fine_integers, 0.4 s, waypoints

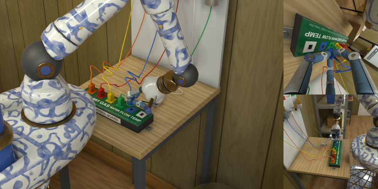R 355 -80 819, -5 76 -65, 7 65 76, 11, tips 0 -9 145, 15 6 145, -15 6 144. Camera -647 -910 1717, 65 52 -56, 62 -78 0
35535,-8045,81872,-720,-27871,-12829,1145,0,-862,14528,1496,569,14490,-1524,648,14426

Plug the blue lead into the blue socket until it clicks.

35538,-8042,81358,-395,-27888,-12987,0,0,-646,14437,-299,249,13586,210,187,13537
